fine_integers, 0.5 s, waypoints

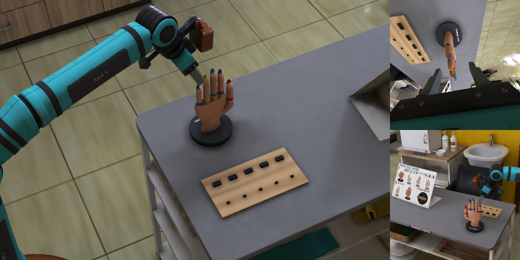R 615 361 255, 39 17 -91, -40 92 0, 64. Camera 501 -905 1480, 6 65 -75, 99 -13 -4
61532,36109,25477,-5573,26556,1219,6380

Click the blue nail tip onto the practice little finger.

57878,40003,31769,-5569,26558,1223,7016
